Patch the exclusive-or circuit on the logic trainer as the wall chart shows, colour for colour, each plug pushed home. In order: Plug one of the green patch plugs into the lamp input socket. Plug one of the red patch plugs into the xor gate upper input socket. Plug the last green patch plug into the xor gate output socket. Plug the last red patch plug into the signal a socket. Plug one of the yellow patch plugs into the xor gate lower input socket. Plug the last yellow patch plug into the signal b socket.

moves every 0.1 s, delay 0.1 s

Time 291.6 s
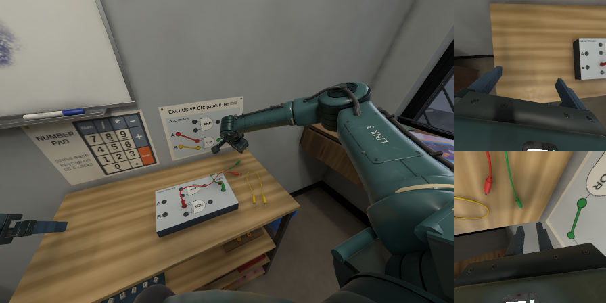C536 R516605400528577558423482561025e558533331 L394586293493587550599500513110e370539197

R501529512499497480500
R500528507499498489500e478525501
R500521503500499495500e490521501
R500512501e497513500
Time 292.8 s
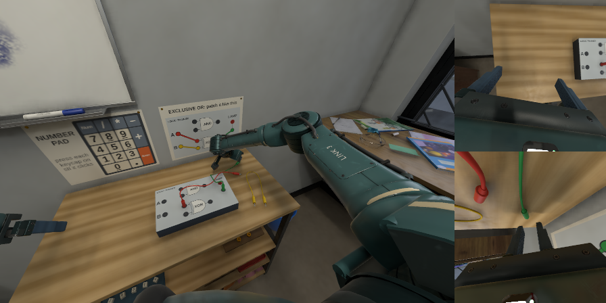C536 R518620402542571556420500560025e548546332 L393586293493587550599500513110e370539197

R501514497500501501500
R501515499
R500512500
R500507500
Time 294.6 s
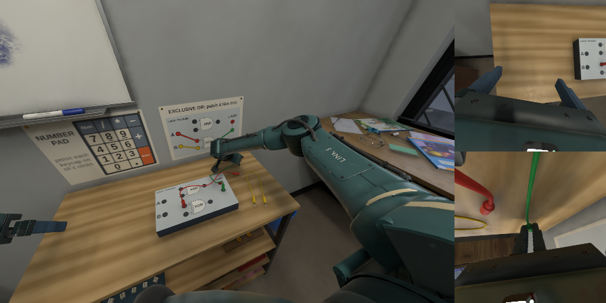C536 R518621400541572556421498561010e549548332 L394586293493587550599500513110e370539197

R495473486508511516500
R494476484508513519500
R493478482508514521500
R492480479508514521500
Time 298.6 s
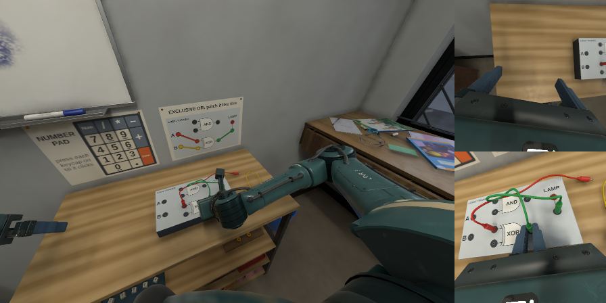C536 R488616337471569567592501539010e572567326 L393586293493586550599500513110e369539197

R500505500
R500499500
R500497499
hold
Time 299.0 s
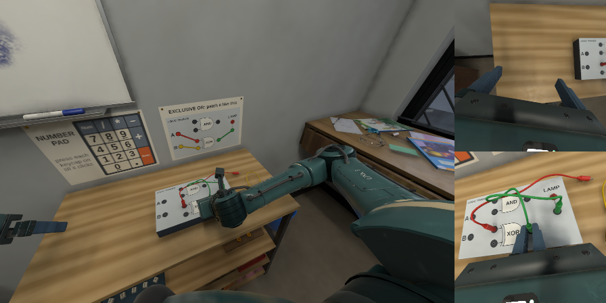C536 R488615336472571564592501539010e573566326 L394586293493587550599500513110e370539196

hold
hold
R500497499500500500511
hold
hold
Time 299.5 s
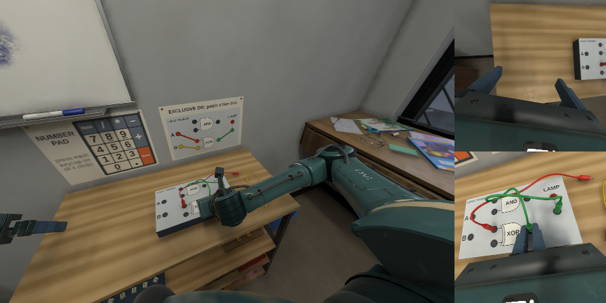C536 R488615337472571564592501539016e572565326 L394586293493587550599500513110e370539197

R501501500
R501500500
R503496495
R506490490
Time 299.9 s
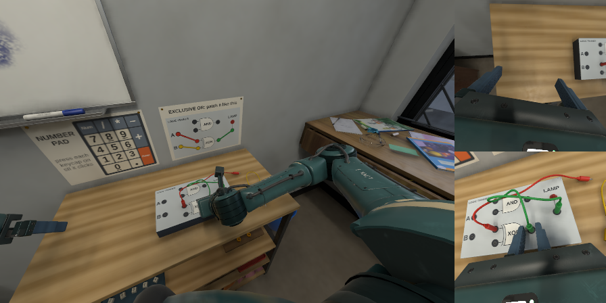C536 R488614336472571564592501539021e573565326 L394586293493587550599500513110e370539197

R513481489500500499500
R519475491500499496500
R522475501499494485500e511473503
R524479513499488474500e508465504
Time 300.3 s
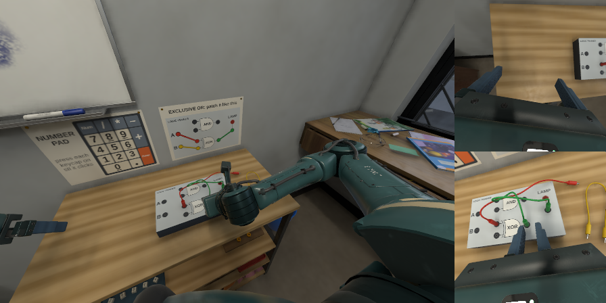C536 R496604332477575563590492543021e577559326 L393586293493587550599500513110e369539197

R522484523498485470500
R520488529496483470500
R517491534494483471500
R515495537492482471504
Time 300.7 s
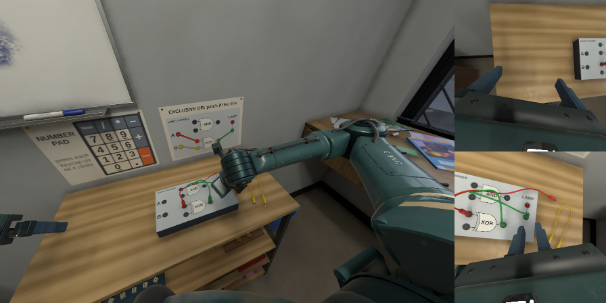C536 R504599342495583555570463562021e579549327 L394587293493587550599500513110e370539197

R513500539491482472500
R511502541489481473500
R510506541488481474500
R508510540486481475500
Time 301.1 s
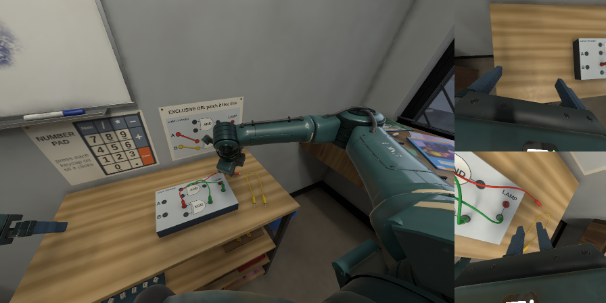C536 R510599360517589541532455584025e575542328 L394587293493587550599500513110e370539197

R506514538485480477500
R504517536483480478500
R504521531482481479500
R502524526481481480500
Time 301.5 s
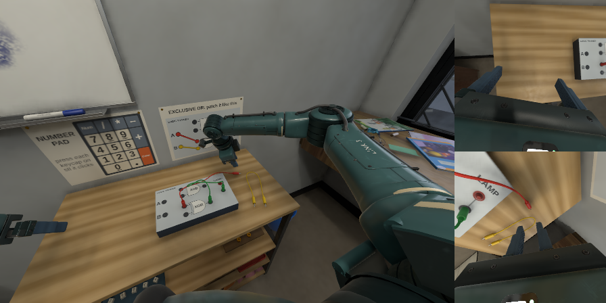C536 R513606377540589524488479597025e556543332 L394586293493587550599500513110e370539197

R501525519484485485500
R500524512489490490500
R501519506495494495500
R500512502
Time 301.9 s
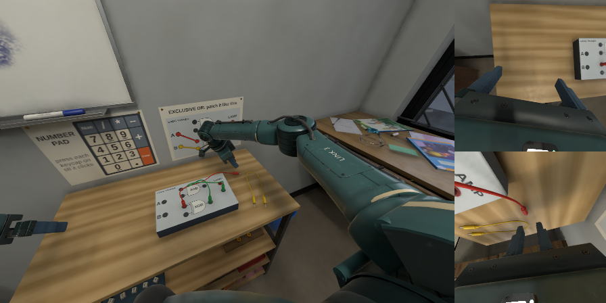C536 R513615383550585514471501596025e544548332 L394587293493587550599500513110e370539197

R500506500
hold
hold
hold
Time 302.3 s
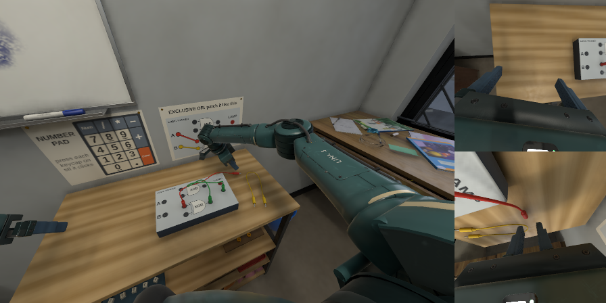C536 R513617383551585515470501595025e543551331 L394587293493587550599500513110e370539197

R500509496500501501500
R501519492500501503500e505506501
R501521493e504505500
R500517498
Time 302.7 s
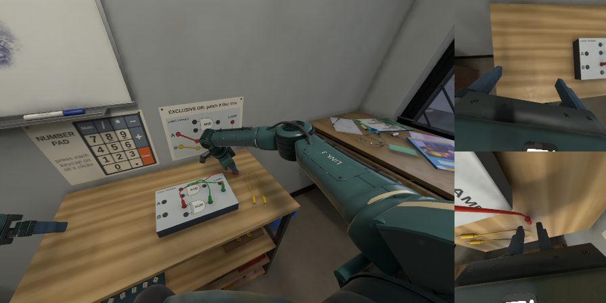C536 R514624381549586515471500596025e544552331 L393586293493587550599500513110e370539197

R499512500
R500507500
R500503500
hold
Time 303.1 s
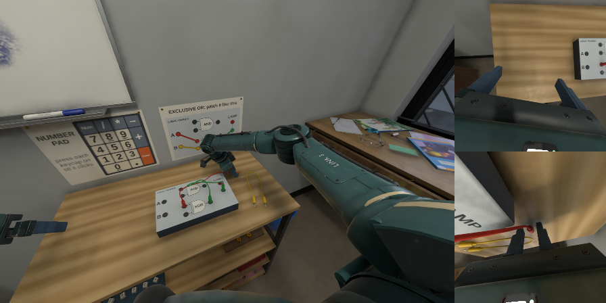C536 R514627381549586515471500596025e543554331 L393586293493587550599500513110e370539197

hold
R500500500500500500474
hold
hold
hold
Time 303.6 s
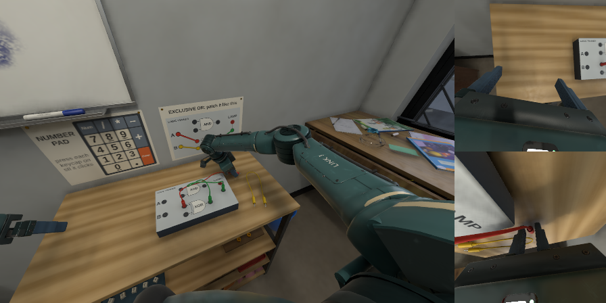C536 R514627381549586515471500596015e543554331 L394586293493587550599500513110e370539197

hold
hold
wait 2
R499491501
R497482503501501500500
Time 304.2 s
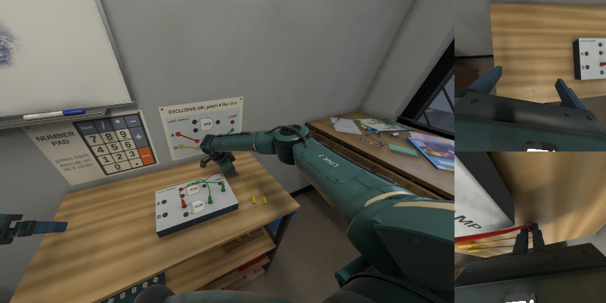C536 R514627381549586515471500596010e543554331 L394586293493587550599500513110e370539197

R493473502504505502500
R488469501508508505500
R483468498512512508500
R479470496515515510500
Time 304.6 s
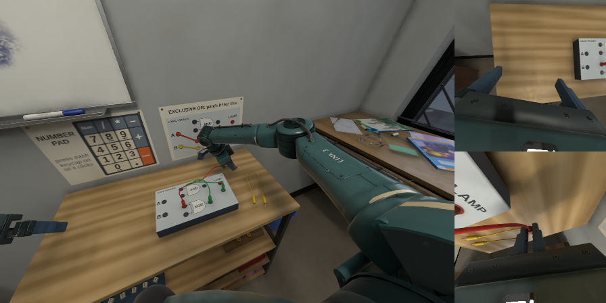C536 R510617382547587518477492597010e544549331 L394586293493587550599500513110e370539197

R476473494515516512500
R473476491514516513500e498485500
R471478489514517513500e496487499
R468479487514517514500
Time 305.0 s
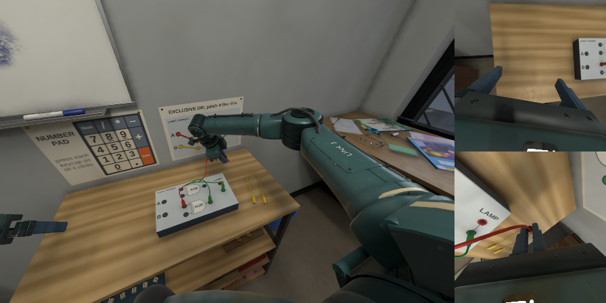C536 R498603378536589529508466594010e545542332 L393586293493587550599500513110e370539197

R466483485513516514500
R465485484512516515500
R464488482511517516500
R464490482511517516500
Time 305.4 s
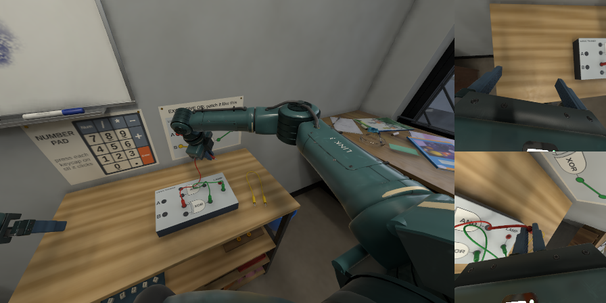C536 R483595372525588540539453579010e540540331 L393586293493587550599500513110e370539197

R464493480510516516500e483498496
R464495479510516518500e483500496 Le500497501
R466497479509516518500
R468500479508516519500
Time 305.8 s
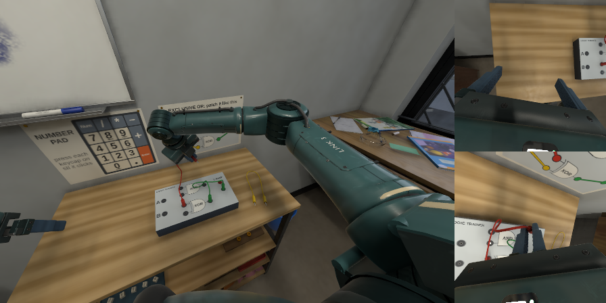C536 R467592364515586549569456558010e532541329 L394586293493587550599500513110e370538197

R469505478508515519500
R471506477507515519500
R474508477506515520500
R478512478506514521500e490512496
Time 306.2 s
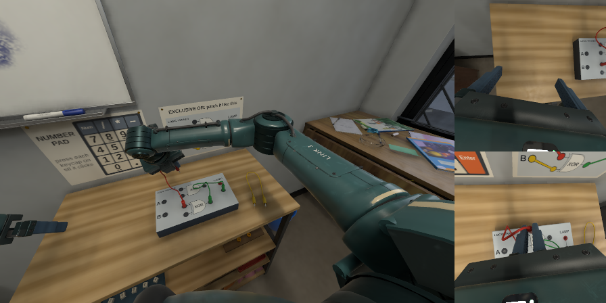C536 R455594355505583556588470537010e526545328 L394587293493587550599500513110e370539197

R482518477505514521500
R486520476503513519500
R492523477502508512500
R497523481
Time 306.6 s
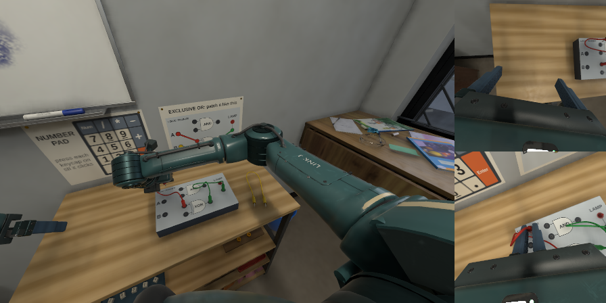C536 R446602344493577564599498514010e522554325 L394586293493587550599500513110e370539197

R500517487
R501509494
R501505497
hold
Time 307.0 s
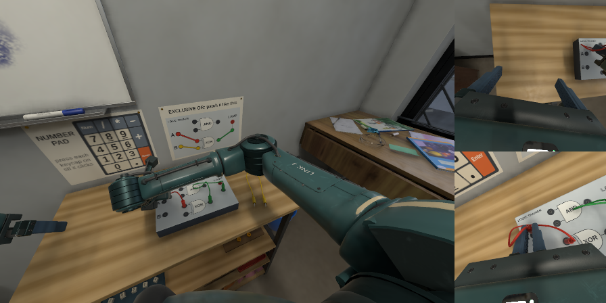C536 R445609339492576565599499513010e521557324 L394586293493587550599500513110e370539197

hold
hold
R501502499500500501500
R501505498501500502500
R501507499
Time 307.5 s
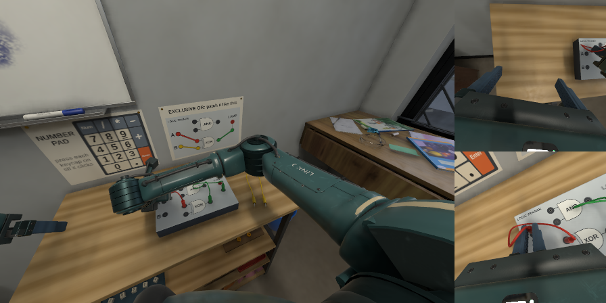C536 R446609339492576564599500513010e521558324 L394586293493587550599500513110e370539197

R500507500
R500509500
R500511500
R500516501
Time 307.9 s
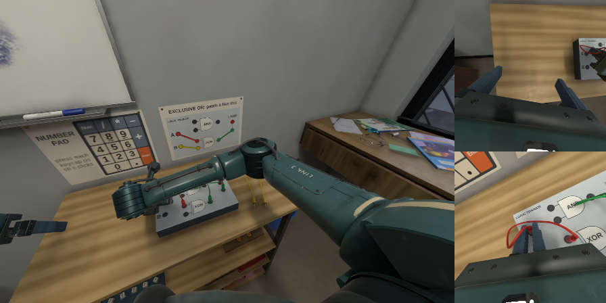C536 R446612338491575566599501513010e521560324 L393586293493587550599500513110e370539197

R500518501e499505498
R500517501499500500500
hold
R500505501
